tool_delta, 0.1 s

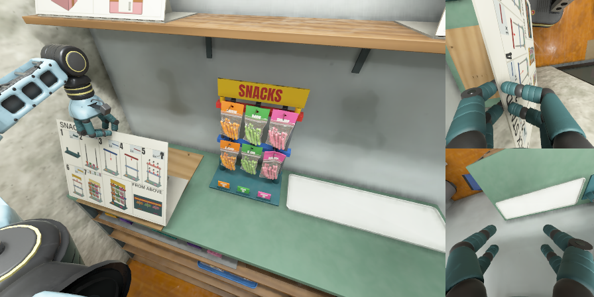R 513 270 123, 30 85 44, -82 -1 57, 73, tips 18 -44 131, 19 45 131, -19 44 131, -19 -45 131. L -375 355 442, -2 100 -9, -44 -8 -89, 0, tips 19 -17 112, 19 -27 133, -19 -20 133, -19 -10 114. Base. Head 28 42. Camera 670, 0 67 74, 100 0 0

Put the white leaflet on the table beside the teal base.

R500500500500500500499t500500500i500499501m500500501r500501501 L500500498499500500500t500497497i500509498m500512496r500491493 B500500500
